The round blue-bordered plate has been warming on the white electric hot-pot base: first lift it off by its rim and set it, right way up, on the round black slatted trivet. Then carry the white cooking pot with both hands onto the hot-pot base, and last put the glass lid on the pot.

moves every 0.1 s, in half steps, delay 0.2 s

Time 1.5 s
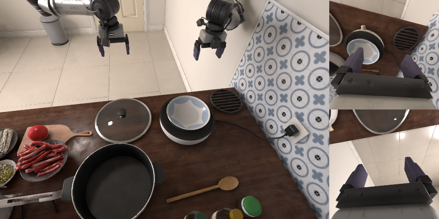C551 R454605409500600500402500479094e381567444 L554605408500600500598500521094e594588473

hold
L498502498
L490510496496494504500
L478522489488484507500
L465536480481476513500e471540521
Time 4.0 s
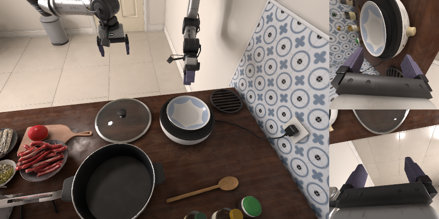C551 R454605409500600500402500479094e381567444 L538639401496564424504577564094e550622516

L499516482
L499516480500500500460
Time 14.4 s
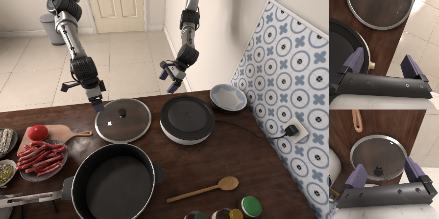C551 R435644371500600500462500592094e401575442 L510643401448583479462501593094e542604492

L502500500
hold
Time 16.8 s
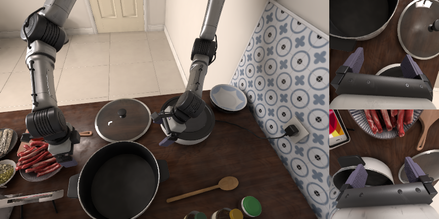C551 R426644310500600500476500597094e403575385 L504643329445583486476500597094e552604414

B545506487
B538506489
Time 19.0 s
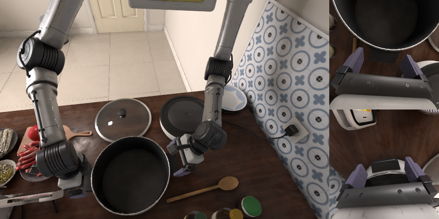C551 R439652290500600500478500598094e409581362 L518651307445583488478500598094e564610392

R500528500 L500528500
R500518500 L500518500
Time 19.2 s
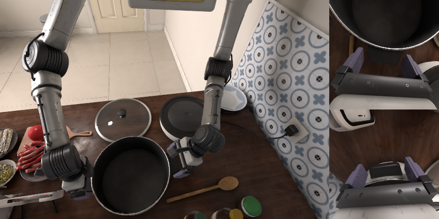C551 R439657290500600500478500598094e412583362 L518656307445583488479500598094e564610392

R500508500
hold
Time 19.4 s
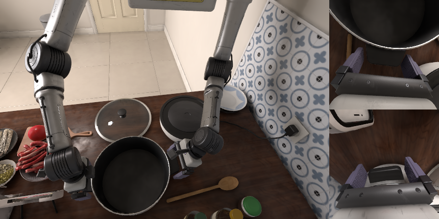C551 R440660290500600500478500598094e413584362 L518659307445583488479500598094e564610392

L500500500
hold
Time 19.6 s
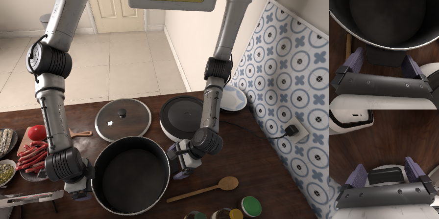C551 R440660290500600500478500598094e414584362 L518659307445583488478500598094e564610391

R500500500500500500460 L500500500500500500460
R500500500500500500460 L500500500500500500460
R500500500500500500460 L500500500500500500460
L500500500500500500460
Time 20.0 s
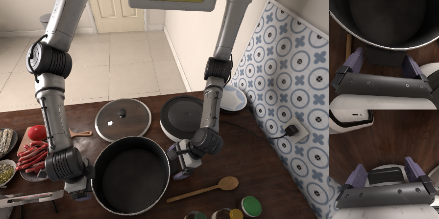C551 R440660290500600500478500598094e414584362 L518659307445583488478500598094e564610391

L500500500500500500460
R500500500500500500460 L500500500500500500490
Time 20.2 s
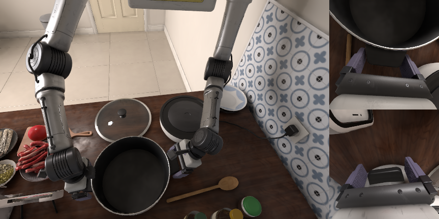C551 R440660290500600500478500598094e414584362 L518659307445583488478500598081e564610391

R500500500500500500460 L500500500500500500490
R500500500500500500490 L500500500500500500490
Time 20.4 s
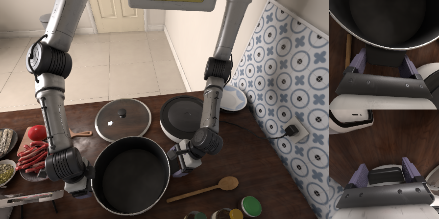C551 R440660290500600500478500598077e414584362 L518659307445583488478500598078e564610391

R500496500500500500490 L500496500
R500476500500500500490 L500476500
R500448498e470480499 L500448500
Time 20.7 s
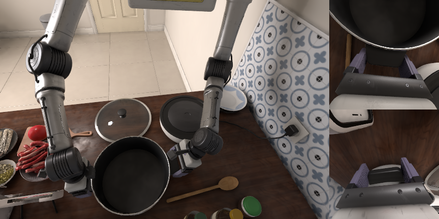C551 R440660290500600500478500598077e414584362 L518659307445583488478500598078e564610391

R500418492500498500500 L498418500500498502500
R504402490500494500500 L500400508500494502500e507504516
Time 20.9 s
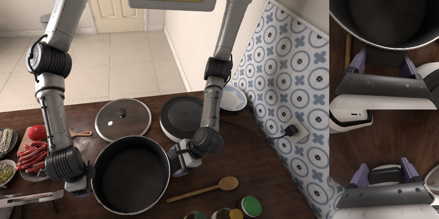C551 R440659291500600500478500598077e413584362 L518658308445583488478500598078e564610392

R518402501500488500500 L511402532500488502500
R535416514500486500500 L524418555500486502500
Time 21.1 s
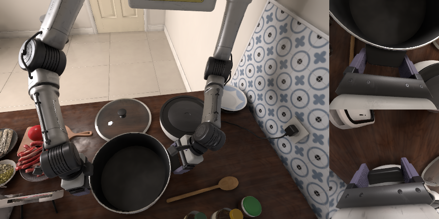C551 R440651290500600500478500597077e409581362 L518650308446583488478500597078e564610393

R553444530500484498500 L537446574500484502500
R562470541500484498500 L546470584500484502500
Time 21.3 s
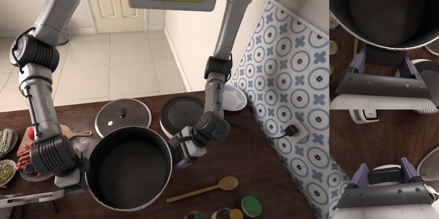C551 R441640290500600500474500597077e405578362 L519639311446583485474500596078e565611396

R568488549500484498500 L550488592500484502500
R570496549500484498500 L552498594500484500500
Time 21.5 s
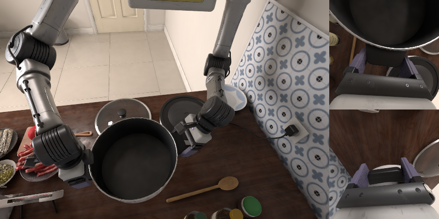C551 R446634293499600500468500595077e404577362 L523633318447583482468500595077e566613404

R572500549500484498500 L550500592500484500500e527494609
R572498549500484498500 L550500590500484502500e529488611
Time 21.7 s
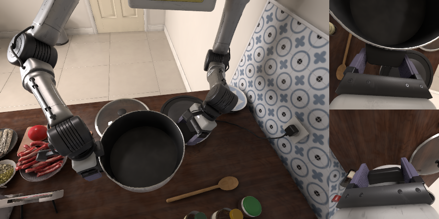C551 R454633298500600500462500593077e405578363 L528631328448583478462500592077e569614416

R574498549502484498500e522514497 L550500592500484502500
R576500551502482498500e526514497 L550500594502484500500
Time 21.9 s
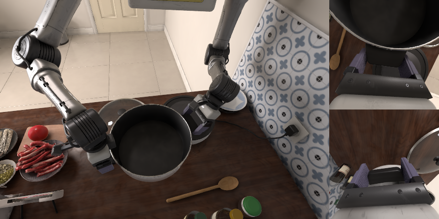C551 R461633303500600500457500590077e406580364 L534632338450583475456500590077e571613428

R576498553500482500500e530518497 L548500594500486500500
R578498553500484500500e534520499 L548500592500486502500
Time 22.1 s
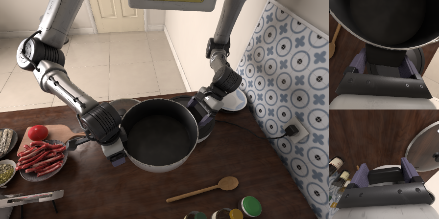C551 R469633309500600500451500587077e409582363 L540632348451583472450500587077e574611440

R580500555500482498500e538522498 L548500594500486502500
R580500555500482498500e542522498 L548500594500484500500
